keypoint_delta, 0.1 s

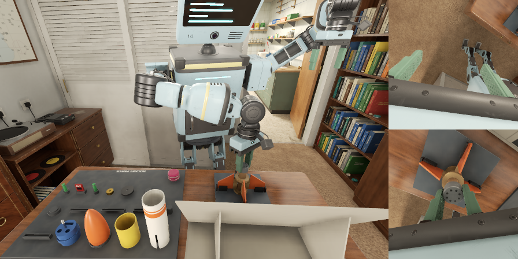R 163 394 493, 0 100 -1, -81 -1 -59, 34. L 511 101 732, 0 100 0, -97 0 -23, 110. Base. Camera 521, -1 45 89, 100 2 0

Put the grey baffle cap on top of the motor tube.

R499503500494500496506500505 L500500500 B500500500
